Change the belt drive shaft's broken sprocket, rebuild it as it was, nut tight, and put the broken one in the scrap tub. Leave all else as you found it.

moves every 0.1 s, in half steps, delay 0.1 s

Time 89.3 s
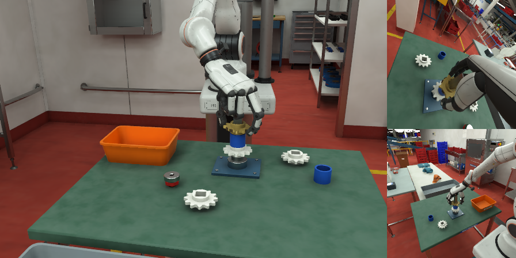C521 R530594510500600500575500434079t521517677i533617678m509617678r486557594l469555584e525469608

Rt500499500i500495500m499500500
Rt501504500i500498500m500498500
Rt501514499i500495500m500494499r500501497l501501497
Rt502524497i499490499m500489498r500500496l501501496
Rt502525496i499488498m500488497r500500496
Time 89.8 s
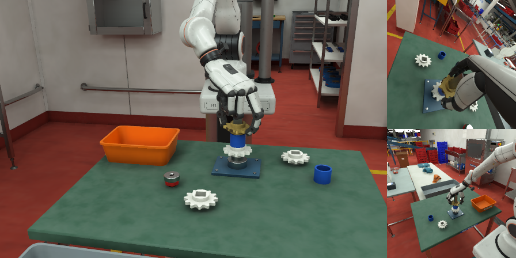C521 R530594510500600500575500434074t521519677i533614678m509615678r486557592l470556583e525469608

Rt502526496i499486498m500486497r500500496l501501496
Rr500500496
Rt501526496r500501496l501501497
Rr499501496l500501497
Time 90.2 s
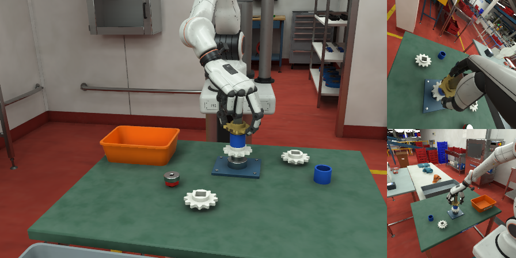C521 R530594510500600500575500434073t521520677i533614678m509614678r486557587l470557578e525469608

hold
Rr499501496l500501497
hold
Rr500501497l500501497
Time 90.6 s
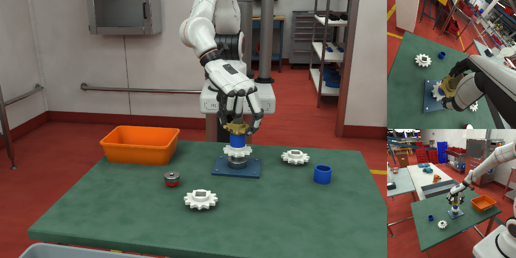C521 R530594510500600500575500434073t521520677i533614678m509614678r486558583l469558575e525469608

hold
Rr500502498
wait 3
R501494502
R501476502
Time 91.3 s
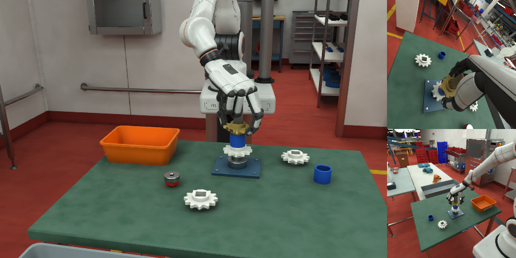C521 R530594510500600500575500434073t521520677i533614678m509614678r486560579l469560572e525469608

R501454502
R501430502
R501418502
R501410502
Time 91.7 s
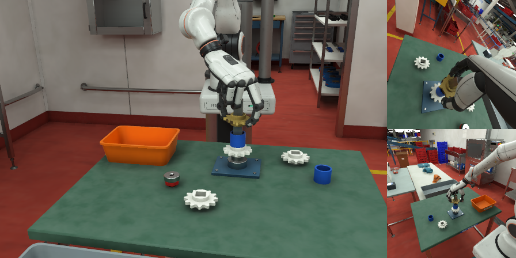C521 R530586510500600500575500434073t521520677i533613678m509614678r486560579l469560572e526468613

R501410502
R501410502
R499412503
R489420506
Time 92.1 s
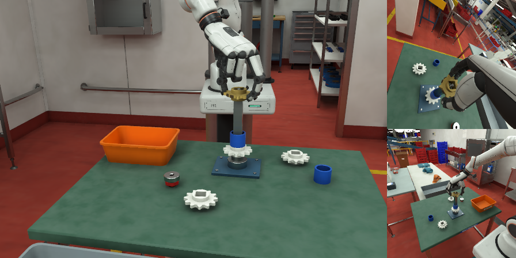C521 R530567511500600499575500434073t521520677i533613678m509614678r486560579l469560572e529466621

R476432510502498499500
R450454520502496499500
R426478530502494499500
R409500537502492499500
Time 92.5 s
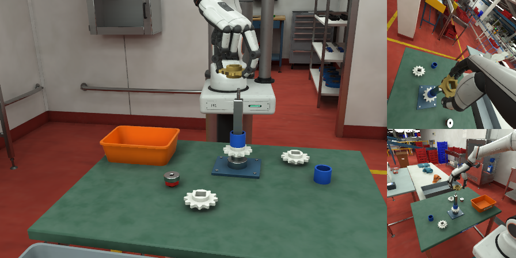C521 R524552513500600499576500435073t521520677i533613678m509614678r486560579l469560572e529465625

R401516540502492499500
R403532539503492501500
R409544537503490501500
R415554535503490501500
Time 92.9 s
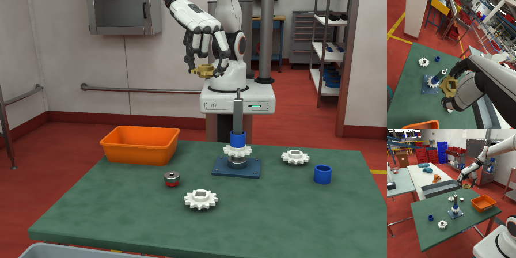C521 R504555521500600499579499439073t521520677i533613678m509614678r486560579l469560572e526466623

R417560535503492501500
R417562535503492501500
R415562535501492502500
R418560534501492502500
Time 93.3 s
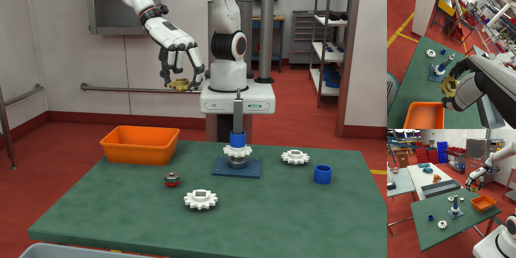C521 R486567528501600500583499445073t521520677i533613678m509614678r486560579l469560572e517468616

R419560536501490502500
R421558535501490502500
R422560533501492502500
R430566530503494503500t503526496r499501500
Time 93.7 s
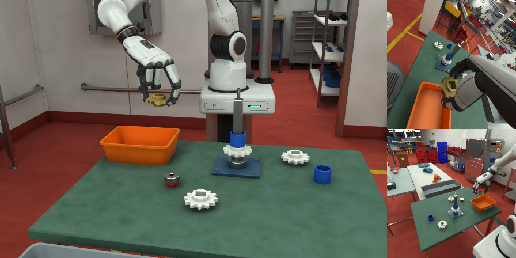C521 R468580535501600499587499451073t521520677i533613678m509614678r486560579l469560572e505473610

R443566524503494501500
R467556515501496502500
R487544506
R499520503
